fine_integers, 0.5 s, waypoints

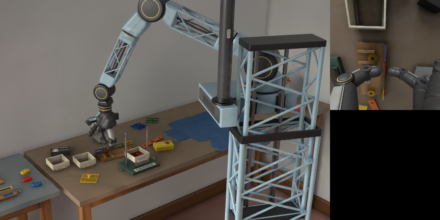R 406 615 42, 0 1 -100, 94 34 1, 14, tips 0 -20 158, 30 125 157, 0 17 160, -30 125 156. Base. Camera -1707 788 1078, 90 -20 -38, -21 -98 0
40551,61500,4150,-18096,-25652,-152,1359,0,-2004,15782,3035,12498,15673,0,1684,15979,-3034,12530,15645,0,0,0

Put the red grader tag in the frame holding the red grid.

40627,61529,2729,-17996,-25758,-73,849,0,-1551,15795,3034,12462,15605,0,1428,15988,-3034,12452,15614,-2,0,13
